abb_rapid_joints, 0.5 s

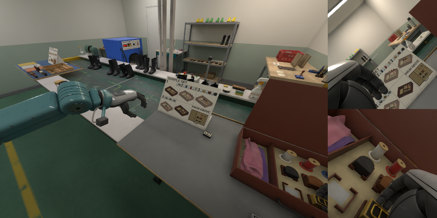R joints -36 32 52 114 42 -63 14, 244 -601 66, 2 -2 -100, 81 -59 3, 30, tips 15 25 124, 21 70 125, 4 71 125. L joints 77 55 -67 121 60 -46 29, 500 109 304, 31 -28 -91, -66 62 -42, 41, tips 15 -19 124, 21 -75 125, 4 -75 125. Torso joints 392. Base. Head 0 37. Camera 129 0 592, 80 0 -60, 0 -100 0
T_ROB_R: MoveAbsJ [-36.2,32.0,51.5,114.2,41.7,-63.3,13.9], vmax, fine, tool0;
T_ROB_R: g_MoveTo 30.4;
T_ROB_R: Set_thumb [15.0,25.1,123.9];
T_ROB_R: Set_index [20.7,69.7,125.4];
T_ROB_R: Set_middle [3.9,71.1,124.9];
T_ROB_L: MoveAbsJ [77.5,54.6,-66.9,121.0,60.0,-46.1,29.3], vmax, fine, tool0;
T_ROB_L: g_MoveTo 41.3;
T_ROB_L: Set_thumb [15.3,-18.8,124.1];
T_ROB_L: Set_index [21.0,-75.0,125.3];
T_ROB_L: Set_middle [4.3,-75.2,125.2];
Set_torso [392.0];
Set_base [0.0,0.0,0.0];
Set_head [0.1,37.2];

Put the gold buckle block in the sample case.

T_ROB_R: MoveAbsJ [-35.9,31.6,50.7,113.3,41.2,-62.3,13.5], vmax, fine, tool0;
T_ROB_R: g_MoveTo 15.5;
T_ROB_R: Set_thumb [16.3,38.8,120.7];
T_ROB_R: Set_index [20.7,60.1,123.2];
T_ROB_R: Set_middle [4.1,67.5,123.9];
T_ROB_L: MoveAbsJ [77.5,54.4,-66.9,121.0,59.9,-46.2,29.3], vmax, fine, tool0;
T_ROB_L: g_MoveTo 41.6;
T_ROB_L: Set_thumb [15.6,-19.5,124.1];
T_ROB_L: Set_index [21.0,-74.5,125.3];
T_ROB_L: Set_middle [4.4,-75.3,125.2];
Set_base [0.1,-0.1,0.0];
Set_head [0.2,37.1];
